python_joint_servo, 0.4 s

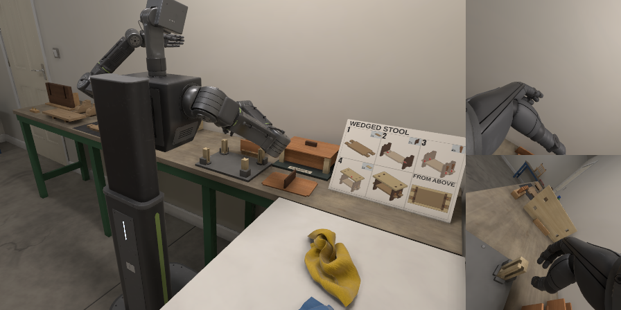R joints 49 30 -58 106 60 -58 -19, 504 12 124, 25 12 -96, 22 96 17, 23, tips 13 21 105, 20 56 105, 5 56 105, -8 34 51, -19 34 46. L joints 35 81 12 126 92 -49 105, 436 252 563, 38 -92 -9, -92 -39 1, 81, tips 13 10 103, 18 -89 104, 3 -89 105, -11 -90 102, -24 -88 86. Torso joints 723. Base. Camera -702 -812 617, 77 51 -39, 55 -83 0
right.servo_j([0.863, 0.527, -1.012, 1.852, 1.053, -1.004, -0.335])
right.gripper.move(0.023)
right.move_thumb(0.013, 0.021, 0.105)
right.move_index(0.020, 0.056, 0.105)
right.move_middle(0.005, 0.056, 0.105)
right.move_ring(-0.008, 0.034, 0.051)
right.move_little(-0.019, 0.034, 0.046)
left.servo_j([0.618, 1.409, 0.209, 2.205, 1.598, -0.856, 1.839])
left.gripper.move(0.081)
left.move_thumb(0.013, 0.010, 0.103)
left.move_index(0.018, -0.089, 0.104)
left.move_middle(0.003, -0.089, 0.105)
left.move_ring(-0.011, -0.090, 0.102)
left.move_little(-0.024, -0.088, 0.086)
torso.move(0.723)
base.move(0.000, 0.000, 0.000)

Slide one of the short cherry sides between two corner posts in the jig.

right.servo_j([0.752, 0.566, -0.900, 1.892, 0.882, -0.947, 0.000])
right.gripper.move(0.022)
right.move_middle(0.005, 0.057, 0.105)
right.move_ring(-0.008, 0.034, 0.053)
right.move_little(-0.018, 0.033, 0.049)
